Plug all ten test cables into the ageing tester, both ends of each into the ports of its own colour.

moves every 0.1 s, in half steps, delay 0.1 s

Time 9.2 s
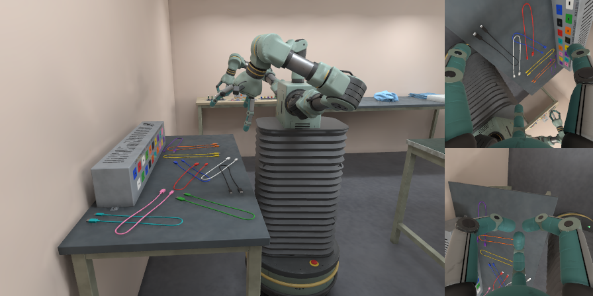C518 R501558711466593514586537465013t500486633i512507633m488507633e574522745 L513545485461583540408465485142t500582647i571459647m429459647e598528463

L454512533550448479500e450570487
L451506541549450477500e440562490
L448498548549452475500
L445492556547456473500
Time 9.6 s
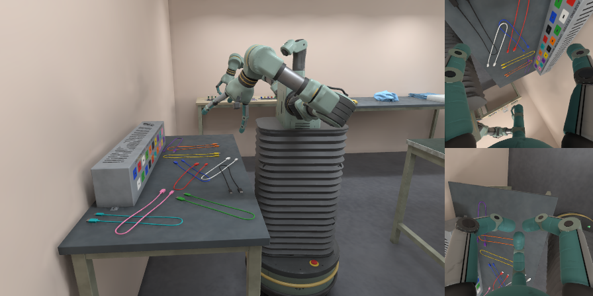C518 R501558711466593514586537465013t500486633i512507633m488507633e574522745 L504547491457574551415486449142t500582647i571459647m429459647e590540460

L442490563544460468500e416544506
Re498494498 L437498571541462462500e404536509
R502498502e502496500 L432514580538464452500e397524516
Re500500498 L431536588530466443500e392516523
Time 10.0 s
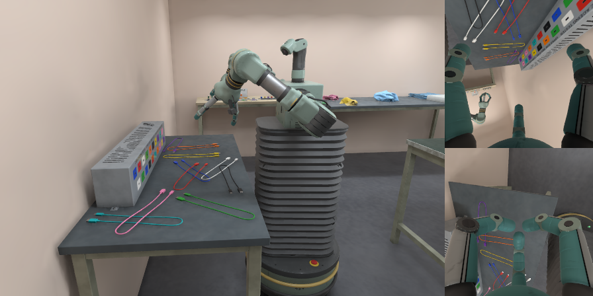C518 R501557711466593514586537465013t500486633i512507633m488507633e574522745 L494546502458569559430517431142t500582647i571459647m429459647e577547461

Re498502498 L434550592520470439500e389506530
Re496500499 L440558591510474440500e396496535
L447558586500474441500e403486540
L455554583494474444500e405478543
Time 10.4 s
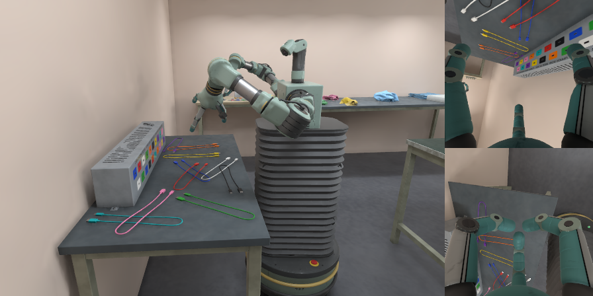C518 R501558711466593514586537465013t500486633i512507633m488507633e574522745 L483555517473574561455546424142t500582647i571459647m429459647e559549465

L462546578487472449500e415468544
L467542571482470454500e418466548
L472534562478468459500e426460549
L477532554475468463500e432456550
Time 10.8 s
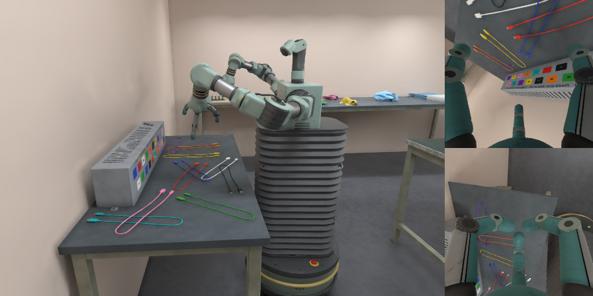C518 R501558711466593514586537465013t500486633i512507633m488507633e574522745 L476565531489586550487548414142t500582647i571459647m429459647e541543475

L480526545473468467500e442452548
L483520537472468474500e444452550
L484514530471468478500e452452549
L487512522469468482500e462452546
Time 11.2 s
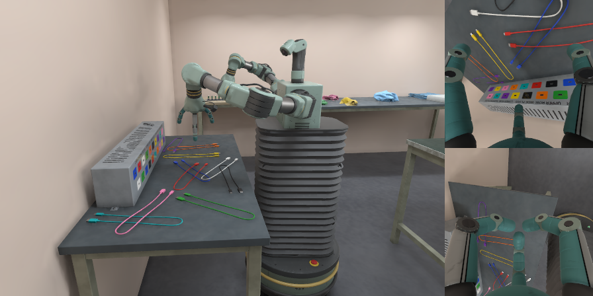C518 R501558711466593514586537465013t500486633i512507633m488507633e574522745 L472570538497594534512534407142t500582647i571459647m429459647e532535483

L488508516470468486500e466452545
L489504508472470490500e472454542
L491500505475472491500e475458540
L494498501475474495500e481462535
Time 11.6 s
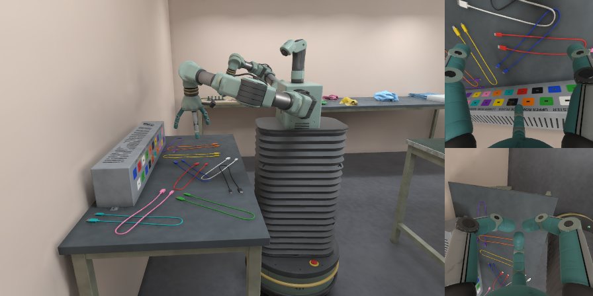C518 R501558711466593514586537465013t500486633i512507633m488507633e574522745 L470571539500598519529518406142t500582647i571459647m429459647e528528488

L494496499477478497500
L495496497482480499500
L495496497484482498500e489474526
L497494494488486500500
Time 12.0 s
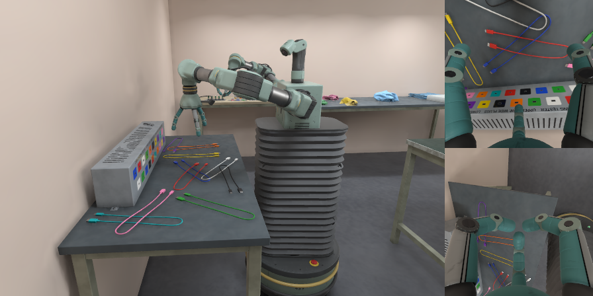C518 R501558711466593514586537465013t500486633i512507633m488507633e574522745 L469571539500600505543504410142t500582647i571459647m429459647e525522494

L499494496490490501500
L499496496494494501500
L502498498
hold
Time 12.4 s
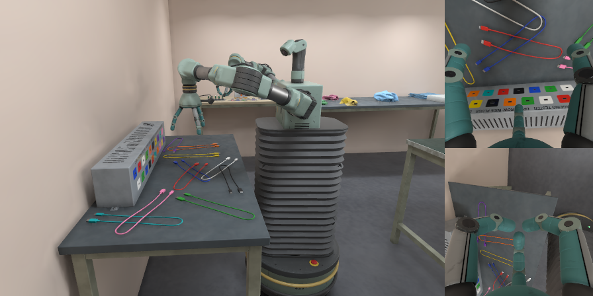C518 R501558711466593514586537465013t500486633i512507633m488507633e574522745 L468571538500600500547500412142t500582647i571459647m429459647e524519495

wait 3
L504496499
hold
hold
L504496497
hold
hold
L500498498t500497500i498501500m502501500
L496498499t500489500i490506500m510506500
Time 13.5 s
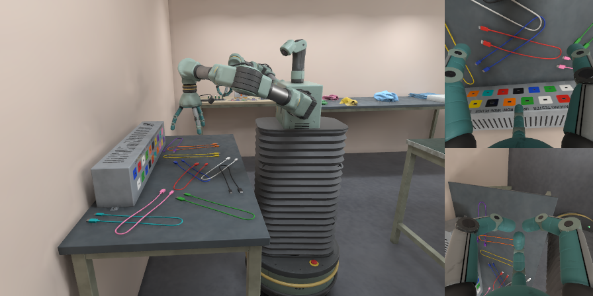C518 R501558711466593514586537465013t500486633i512507633m488507633e574522745 L469570538500600500547500412142t500582647i571459647m429459647e525519496

L494498499t500488500i490506500m510506500
L492498499t500490500i490506500m510506500
L490498499t500493500i491505500m509505500
L490498499t500494500i490506500m510505500
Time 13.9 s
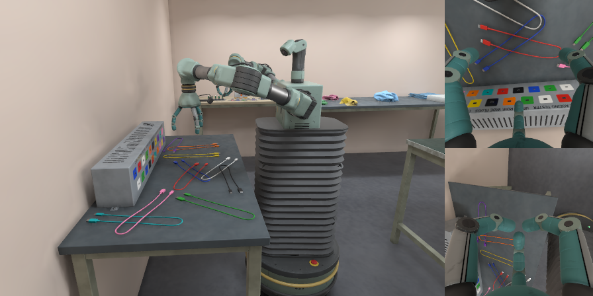C518 R501558711466593514586537465013t500486633i512507633m488507633e574522745 L467570538500600500547500412124t500570647i561465647m439465647e524519496

L488498498t500495500i490505500m510505500
L488498498t500494500i491505500m509506500
L485498496t500493500i490506500m510506500
L486500498t500492500i490506500m510506500
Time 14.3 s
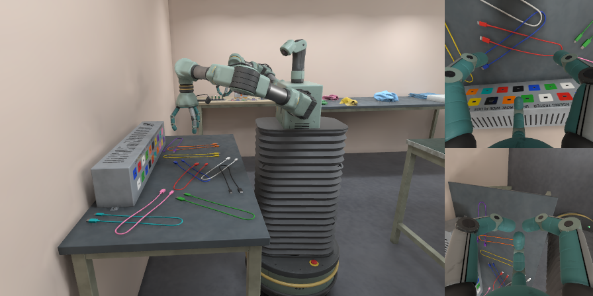C518 R501558711466593514586537465013t500486633i512507633m488507633e574522745 L465570538500600500547500412102t500563647i549471647m451471647e523519498

L484500498t500492499i490506498m510506498
L484500498t500492500i490506494m510506494
L481502497t500492500i490506490m510506490
L481504497t500492500i489506488m511506488
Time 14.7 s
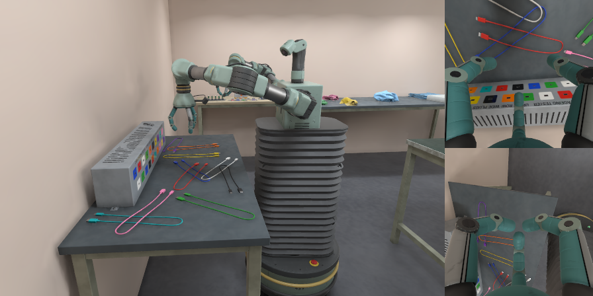C518 R501558711466593514586537465013t500486633i512507633m488507633e574522745 L461571538500600500547500412073t500552647i535480643m464480643e521519500

L482506499t500488494i490506491m510505491
L482508499t500488491i491505495m509505495
L484510498t500488488i492505498m509505498
L485512496t500488490i489506499m511507499
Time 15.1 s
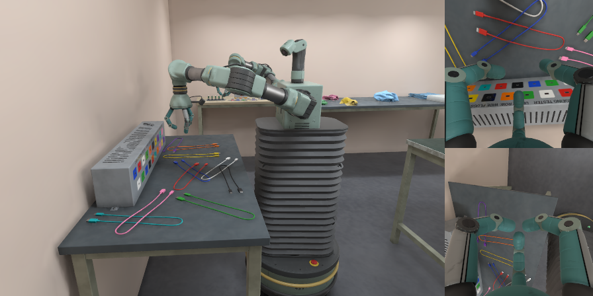C518 R501558711466593514586537465013t500486633i512507633m488507633e574522745 L458572538500600500547500412046t500538640i524486633m476486633e519520503

L488512498t500491495i490506500m510506500
L490512497t500493498i496503500m504503500
L492514499t500495500i496502500m504502500
L494516499t500495500
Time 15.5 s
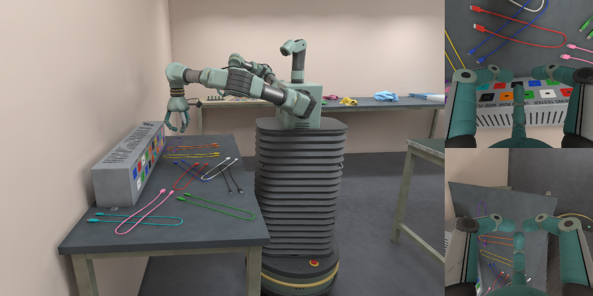C518 R501558711466593514586537465013t500486633i512507633m488507633e575522745 L455574537500600500547500412025t500528633i515492633m486492633e517521504

L496516499t500495500
L498514498t500493500
L500514498t500494500
L500514498t500494500
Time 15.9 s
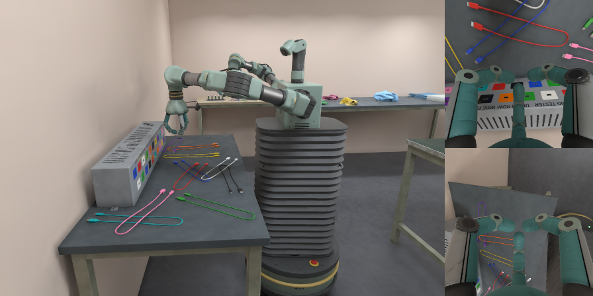C518 R501558711466593514586537465013t500486633i512507633m488507633e575522745 L454578537500600500547500412017t500520633i513492633m488493633e516524504

L502514498t500498499i498502499m502501499
L502512500t500495497i492505495m508505495
L502512500t500498500i501500500m499500500
L502510500i502499501m498499501
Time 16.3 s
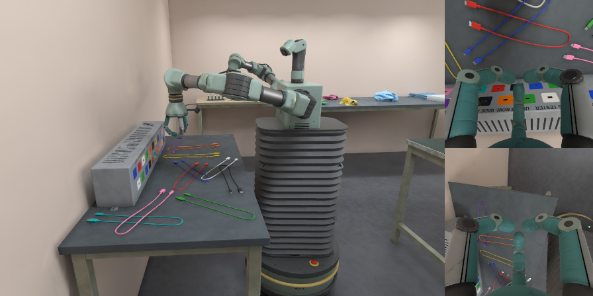C518 R501558711466593514586537465013t500486633i512507633m488507633e575522745 L454580537500600500547500412008t500515631i509495631m491495631e516525504

L502510498
L504510497
L504510499
L504508499
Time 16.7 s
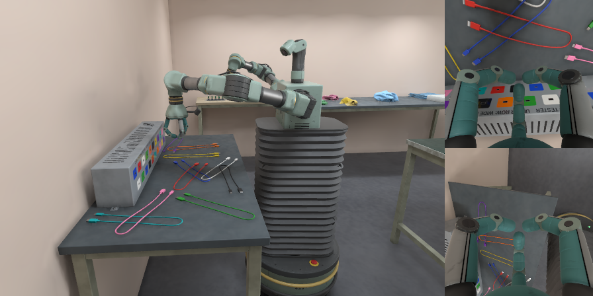C518 R501558711466593514586537465013t500486633i512507633m488507633e575522745 L454583537500600500547500412012t500514633i512493632m488493632e516526503

L502506500
L502506498
hold
hold
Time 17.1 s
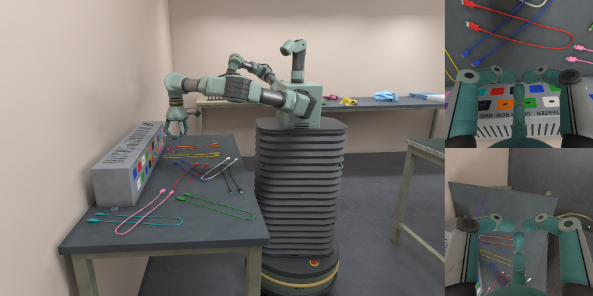C518 R501558711466593514586537465013t500486633i512507633m488507633e575522745 L454584537500600500547500412013t500514633i512493632m488493632e516527503

hold
hold
B502495495
B506485486
B510473475
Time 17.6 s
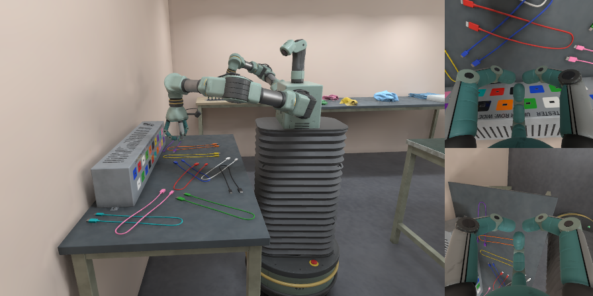C518 R501557712466593514586537465013t500486633i512507633m488507633e575522745 L453584538500600500547500412013t500514633i512493632m488493632e515527504

B513463466
B516454457
B519446450
B520440444
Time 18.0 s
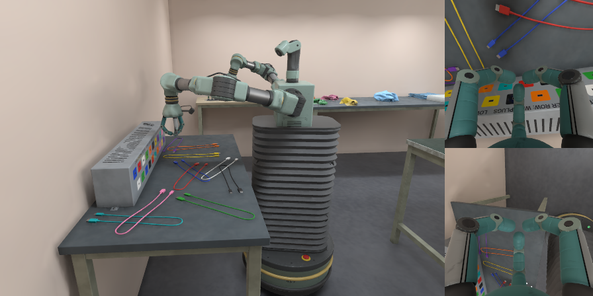C518 R508558740468593518582537455013t500486633i512507633m488507633e588523768 L442585572500600500537500407013t500514633i512493632m488493632e497527537

B521436440
B522435438
B522435439
B521436441
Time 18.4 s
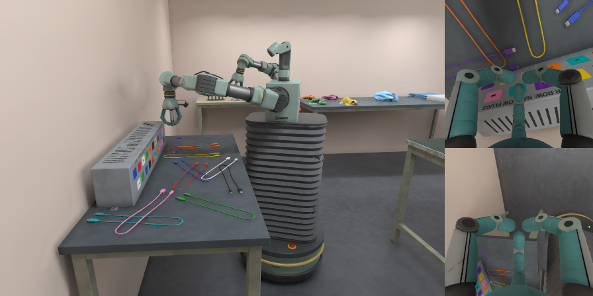C518 R523558776470593522574537444013t500486633i512507633m488507633e603522789 L432584620500600500522500403013t500514633i512493632m488493632e483527571

B520440444
B518446449
B516454457
B513463466
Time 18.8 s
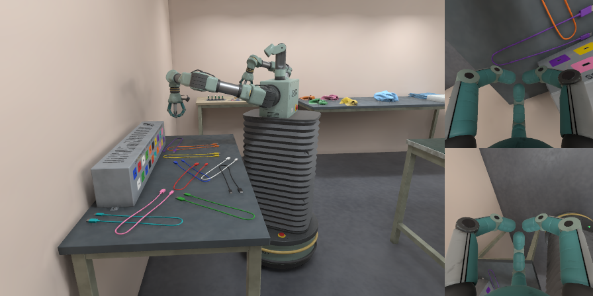C518 R545558813474593526564537432013t500486633i512507633m488507633e626523812 L430584674500600499506499400013t500514633i512493632m488493632e472527616

B510474475
L499500492 B506485485
hold
hold
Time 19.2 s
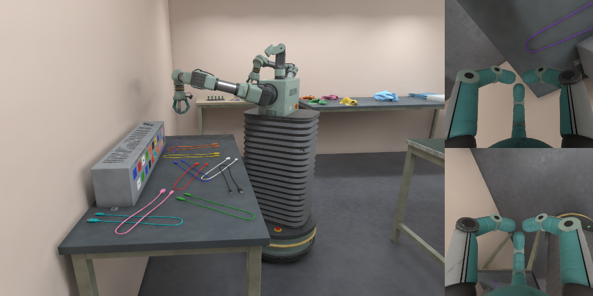C518 R558558829476593529558537428013t500486633i512507633m488507633e638522821 L432584699500600500498500400013t500514633i512493632m488493632e470527638

hold
hold
hold
hold
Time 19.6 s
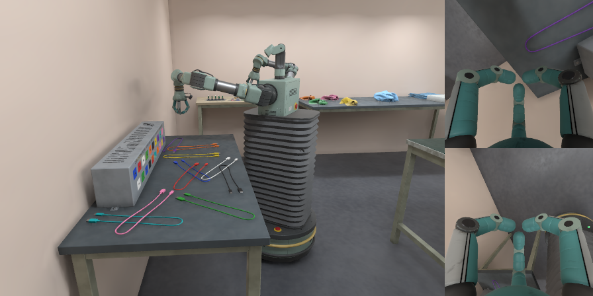C518 R557557827477593529558537428013t500486633i512507633m488507633e638522821 L432584698500600500499500400013t500514633i512493632m488493632e470527638

hold
hold
hold
L481502497
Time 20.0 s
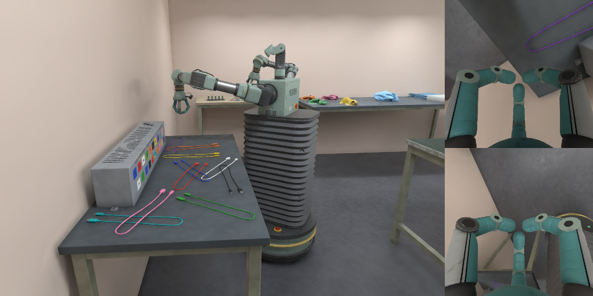C518 R558558828477593529558537428013t500486633i512507633m488507633e638522821 L432584699500600500499500400013t500514633i512493632m488493632e470527638

L464510499
L456538502
L460568502
L474594500
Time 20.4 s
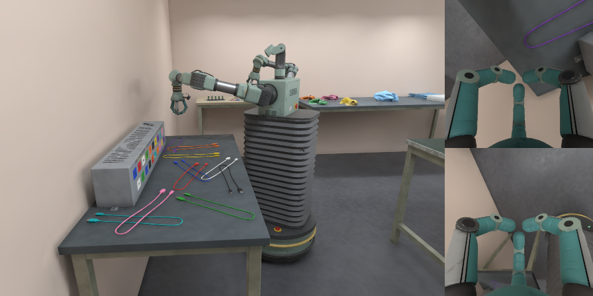C518 R558558828477593529558537428013t500486633i512507633m488507633e638522821 L426588699500600500499500400013t500514633i512493632m488493632e469531643

L484602498
L494598497
L499588496
L502572498
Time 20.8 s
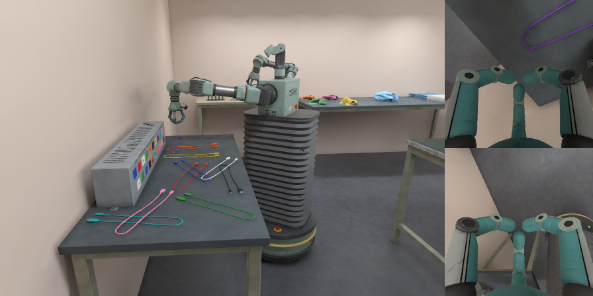C518 R557558828477593529558537428013t500486633i512507633m488507633e638522821 L423603699500600500498500400013t500514633i512493632m488493632e467539644

L504558497
L502534498
L502516498
hold
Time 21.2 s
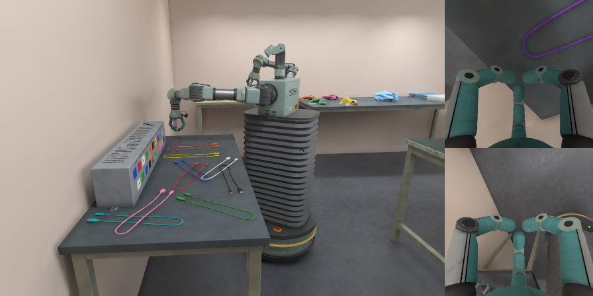C518 R557558828477593529558537428013t500486633i512507633m488507633e638522821 L423614699500600500499500400013t500514633i512493632m488493632e467545644

hold
hold
L509504491t500503500i502498500m498498500
L516514482
L520524471m498499500
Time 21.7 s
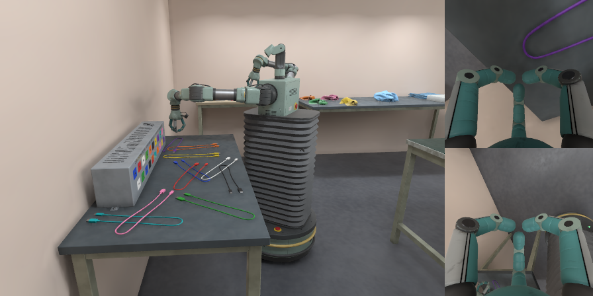C518 R558558828477593529558537428013t500486633i512507633m488507633e638522821 L424616698500600500498500400015t500516633i513492632m487492632e467546642

L522532469
L518534473
L515534480
L509528489
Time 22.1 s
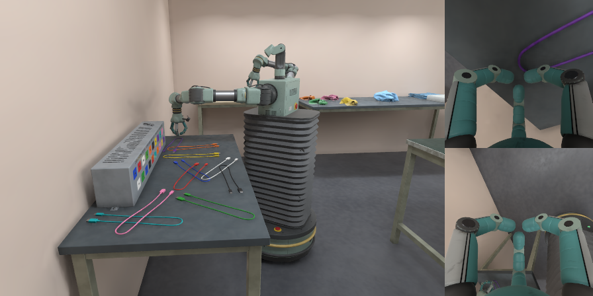C518 R558558828477593529558537428013t500486633i512507633m488507633e638522821 L427621694500600500499500400018t500517633i514491632m486492633e467549636

L505522493t500495500i497502500m504502500
L504514497t500494500i496503500
L502508498m504502500
Lt500495500i496503500m504503500
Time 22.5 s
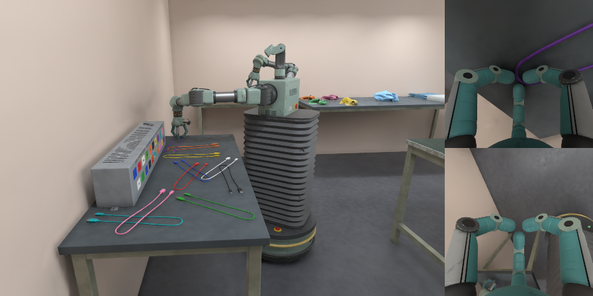C518 R557558828477593529558537428013t500486633i512507633m488507633e638522821 L428625693500600500499500400011t500513633i512493633m488493633e467551636

Lt500496500i496502500m504503500
Lt500496500i496502500m504503500
Lt500495500i496502500m504502500
Lt500495500i495502500m505502500
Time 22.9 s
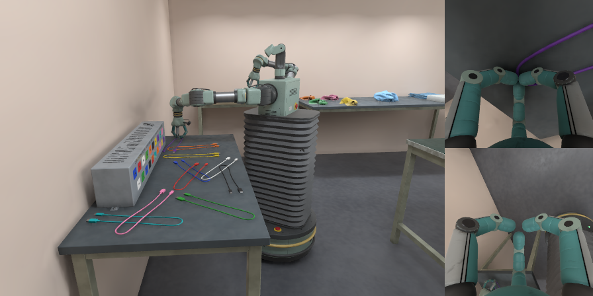C518 R558558828476593529558537428013t500486633i512507633m488507633e638522821 L428625693500600500499500400003t500509633i509495633m491495633e467551636

L502504498t500497499i499500499m501500499
Lt500492493i489506491m511506491
Lt500484487i480512481m520512481
Lt500480482i474515473m526515473
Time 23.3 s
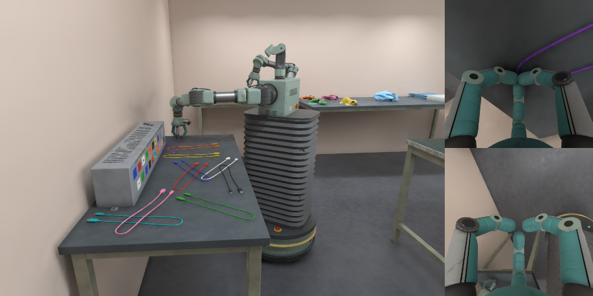C518 R558558828477593529558537428013t500486633i512507633m488507633e638522821 L428625693500600500499500400002t500507633i509495633m492495633e467551636

hold
L504500497
L504496497i475514474
Lt500481483
L504494497
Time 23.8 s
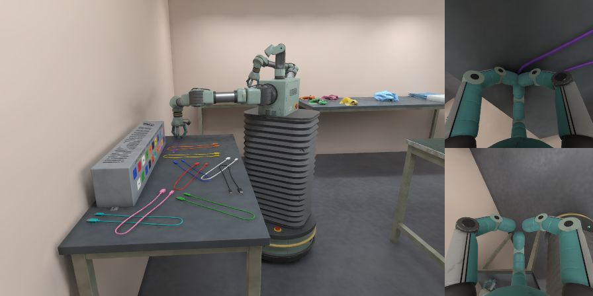C518 R557558828477593529558537428013t500486633i512507633m488507633e638522821 L428625693500600500499500400000t500506633i508495633m493496633e467551636

L502492498
hold
L502490498
L502490500
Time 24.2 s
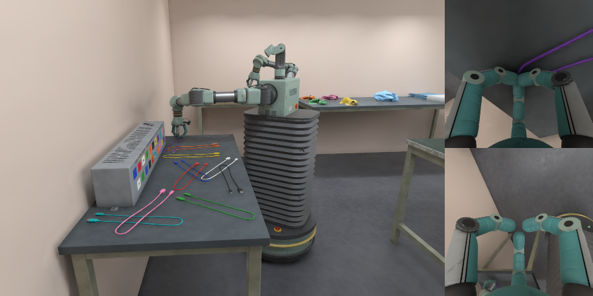C518 R558558828477593529558537428013t500486633i512507633m488507633e638522821 L428624693500600500499500400000t500506633i508495633m493496633e467551636

L502486500
L502484498
L501472496
L503456494
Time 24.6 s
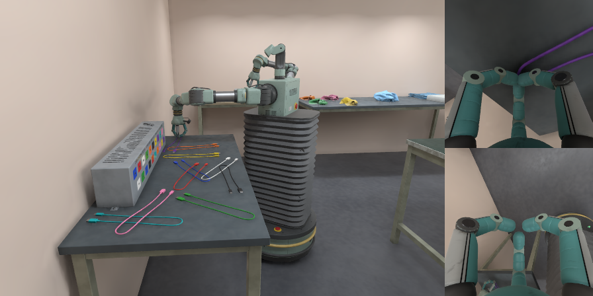C518 R557558828477593529558537428013t500486633i512507633m488507633e638522821 L428622693500600500499500400000t500506633i508495633m493496633e467550636

L505430491
L506410487
L508396483
L509392479
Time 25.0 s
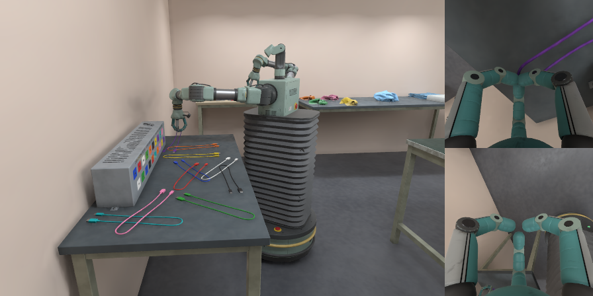C518 R557558828477593529558537428013t500486633i512507633m488507633e638522821 L428611692500600500498500400000t500506633i508495633m493496633e467544634

L511390476
L511392476
L511392474
L510392472
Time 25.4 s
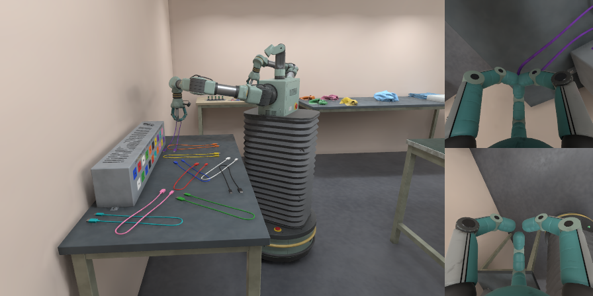C518 R557558828477593529558537428013t500486633i512507633m488507633e638522821 L430590687500600500498500400000t500506633i508495633m493496633e470532629

L512392470
L514392470
L514392470
L514392470
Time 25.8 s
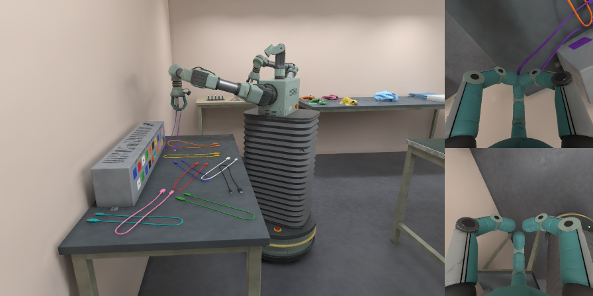C518 R557558828477593529558537428013t500486633i512507633m488507633e638522821 L432572683500600500499500400000t500506633i508495633m493496633e473522626

L514392468
L512392470
L512392470
L512394470
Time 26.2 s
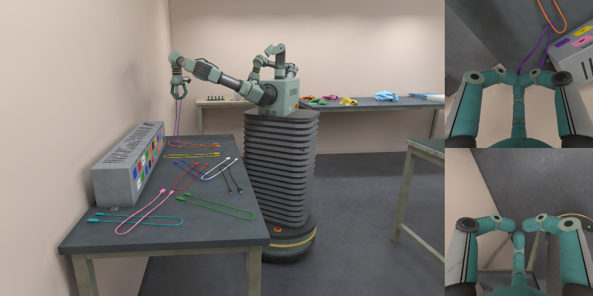C518 R557558828477593529558537428013t500486633i512507633m488507633e638522821 L433554678500600500498500400000t500506633i508495633m493496633e478511625

L514398470
L512406472
L511422476
L508440483
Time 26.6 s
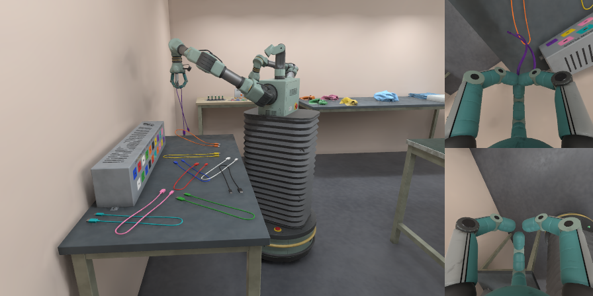C518 R558558828477593529558537428013t500486633i512507633m488507633e638522821 L435539673500600500499500400000t500506633i508495633m493496633e482504625

L507464489
L503482494
hold
hold
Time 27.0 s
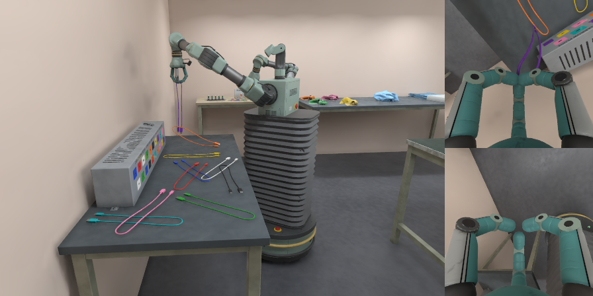C518 R557558828477593529558537428013t500486633i512507633m488507633e638522821 L436533672500600500499500400000t500506633i508495633m493496633e485499627

hold
hold
hold
hold
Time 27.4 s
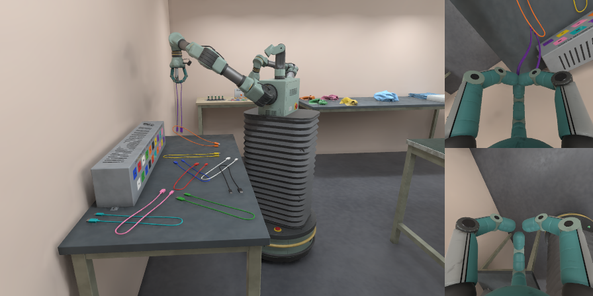C518 R557558828477593529558537428013t500486633i512507633m488507633e638522821 L436533672500600500499500400000t500506633i508495633m493496633e485499627

hold
hold
hold
hold
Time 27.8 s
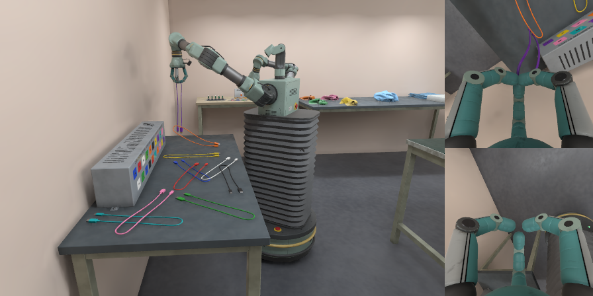C518 R557558828477593529558537428013t500486633i512507633m488507633e638522821 L436533672500600500499500400000t500506633i508495633m493496633e485499627

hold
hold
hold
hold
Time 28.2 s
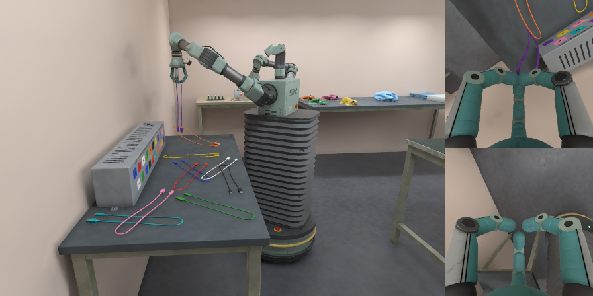C518 R557558828477593529558537428013t500486633i512507633m488507633e638522821 L436533672500600500499500400000t500506633i508495633m493496633e485499627

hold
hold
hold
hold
